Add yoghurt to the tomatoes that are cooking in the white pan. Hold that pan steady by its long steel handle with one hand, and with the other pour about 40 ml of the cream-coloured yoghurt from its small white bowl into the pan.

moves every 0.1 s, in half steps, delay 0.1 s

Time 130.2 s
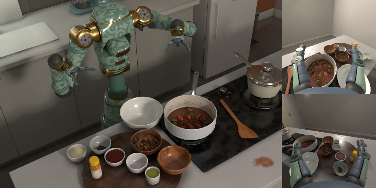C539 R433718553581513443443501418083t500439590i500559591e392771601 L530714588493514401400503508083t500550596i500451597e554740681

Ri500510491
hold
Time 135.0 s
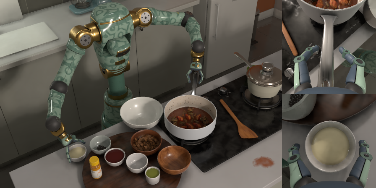C539 R414802525552582476458500409083t500440590i500558592e387767599 L554776611487582444403500523036t500524596i500476596e552735698

Lt500491498i500513497
Rt500506503i500494503 Lt500496501i500504501
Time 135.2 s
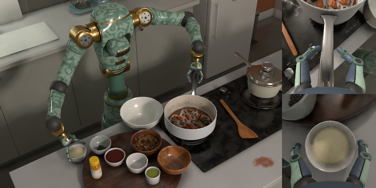C539 R414802525552582476458500409083t500442592i500557592e387767599 L554776611487582444403500523029t500521596i500480596e552735698

Rt500506503i500495503
Rt500505503 Lt500498501i500497501
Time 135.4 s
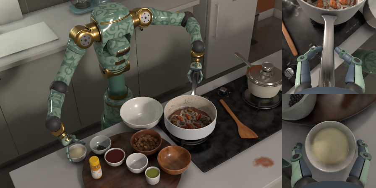C539 R414802525552582476457500409083t500445593i500555593e387767599 L554776611487582444403500523022t500516596i500484596e552735698

Rt500503502i500496502 Lt500496500
Rt500502502i500495502 Lt500495500i500497500
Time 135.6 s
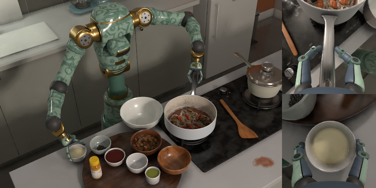C539 R414802525552582476457500409083t500448595i500553595e387767599 L554775611487582444403500523022t500516596i500483597e552735698

Rt500503501 Lt500495500
Rt500505501i500501500 Lt500497499i500506499
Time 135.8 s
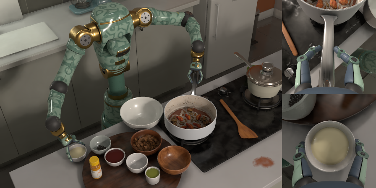C539 R414802525552582476457500409083t500449596i500550596e387767599 L554776611487582444403500523022t500513597i500481597e552735698

Rt500505501i500491503 L500498503t500491496i500517495
R499500502t500513504i500474505 Lt500486493i500525490
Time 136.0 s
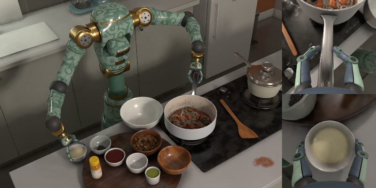C539 R414802525552582476458500409083t500451596i500550596e387767599 L554775611487582444403500523020t500512597i500481597e552735698

Rt500522504i500458502 Lt500492496i500514495
Rt500526504i500459500 Lt500494498i500512496
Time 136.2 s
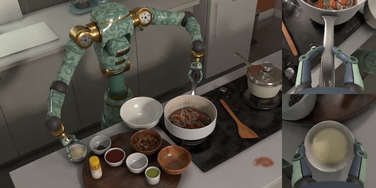C539 R414802525552582475458500409083t500452597i500547597e387767599 L554775611487582444403500523012t500509595i500486596e552734698

Ri500462500 Lt500493497i500513495
Lt500492496i500515494
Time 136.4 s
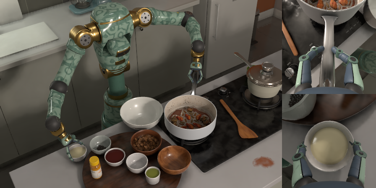C539 R414802525552582475457500409080t500453597i500544597e387766599 L554775611487582444403500523012t500510595i500487596e552734698

Lt500490496i500516493
Lt500489495i500518492
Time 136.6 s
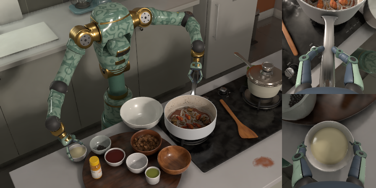C539 R414802525552582476457500409080t500453597i500544597e387766599 L554775611487582444403500523012t500510595i500487596e552734698

Lt500488494i500519491
Lt500487494i500520490
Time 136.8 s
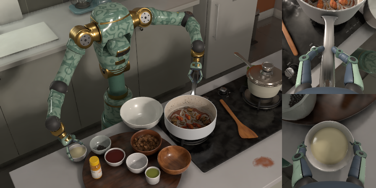C539 R414802525552582476457500409080t500453597i500544597e387766599 L554775611487582444403500523012t500510595i500487596e552734698

Lt500486493i500522489
Lt500485492i500523488
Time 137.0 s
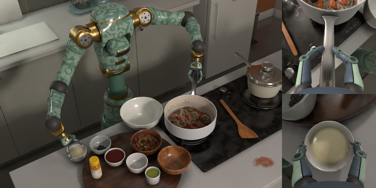C539 R414802525552582476457500409080t500453597i500544597e387766599 L554775611487582444403500523012t500510595i500487596e552734698

Lt500484492i500524487
Lt500483491i500526486
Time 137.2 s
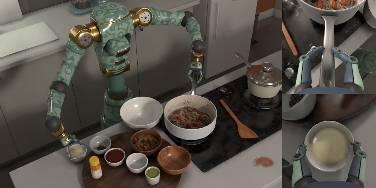C539 R414802525552582476457500409080t500453597i500544597e387766599 L554775611487582444403500523012t500510595i500487596e552734698

Lt500483490i500527484
Lt500482489i500528483
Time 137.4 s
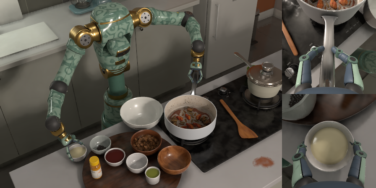C539 R414802525552582476457500409080t500453597i500544597e387766599 L554775611487582444403500523012t500510595i500487596e552734698

hold
hold
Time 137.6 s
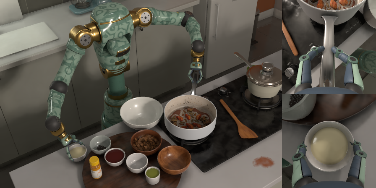C539 R414802525552582476457500409080t500453597i500544597e387766599 L554775611487582444403500523012t500510595i500487596e552734698

hold
hold
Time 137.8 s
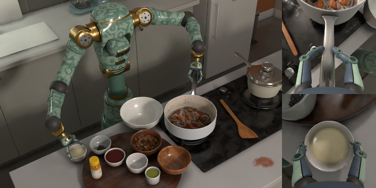C539 R414802525552582476457500409080t500453597i500544597e387766599 L554775611487582444403500523012t500510595i500487596e552734698

hold
hold
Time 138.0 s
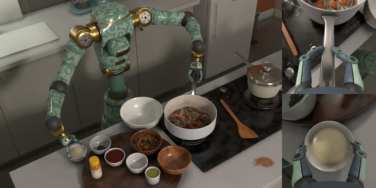C539 R414802525552582476457500409080t500453597i500544597e387766599 L554775611487582444403500523012t500510595i500487596e552734698

hold
hold
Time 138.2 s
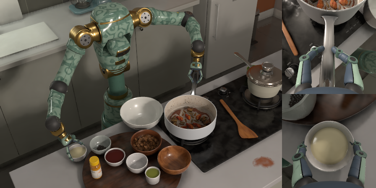C539 R414802525552582476457500409080t500453597i500544597e387766599 L554775611487582444403500523012t500510595i500487596e552734698

hold
hold
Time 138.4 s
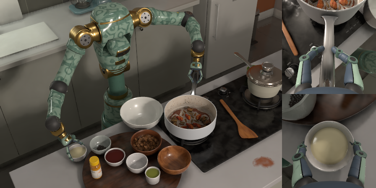C539 R414802525552582476457500409080t500453597i500544597e387766599 L554775611487582444403500523012t500510595i500487596e552734698

hold
hold
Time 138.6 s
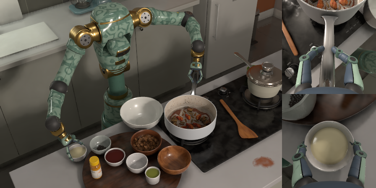C539 R414802525552582476457500409080t500453597i500544597e387766599 L554775611487582444403500523012t500510595i500487596e552734698

Rt500526503i500464500
hold
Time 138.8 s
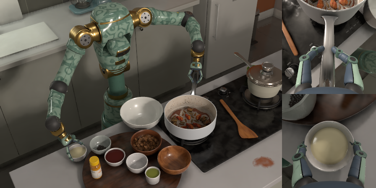C539 R414802525552582476457500409080t500453597i500544597e387766599 L554775611487582444403500523012t500510595i500487596e552734698

hold
hold
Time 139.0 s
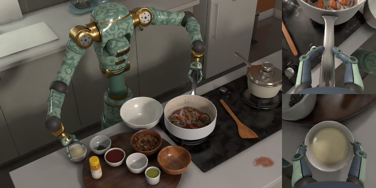C539 R414802525552582476457500409080t500454597i500544597e387766599 L554775611487582444403500523012t500510595i500487596e552734698

hold
hold
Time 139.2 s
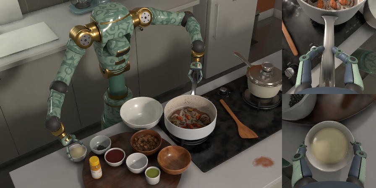C539 R414802525552582476457500409080t500454597i500544597e387766599 L554775611487582444403500523012t500510595i500487596e552734698

hold
hold
